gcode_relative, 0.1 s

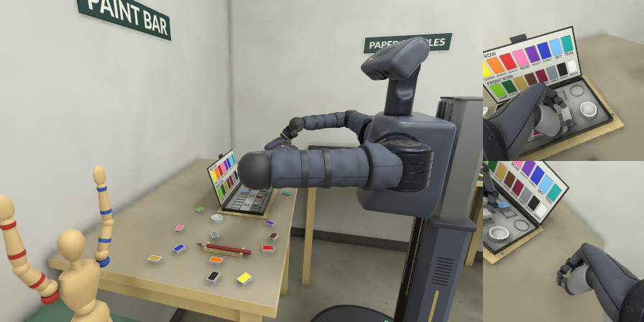R 495 -313 66, 5 2 -100, 97 25 5, 0, tips 14 37 123, 19 48 125, 6 44 68, -10 41 61, -21 40 55. L 478 -84 35, 8 -42 -90, -99 -10 -4, 14, tips 15 -26 125, 15 -67 126, 7 -44 68, -10 -41 60, -22 -40 54. Camera 226 866 433, 33 -90 -28, -94 -34 -1

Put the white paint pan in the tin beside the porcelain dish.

T2 G91 G1 X-0.4 Y-0.4 Z-4.1 A0.0 B0.0 C1.0 S0.3
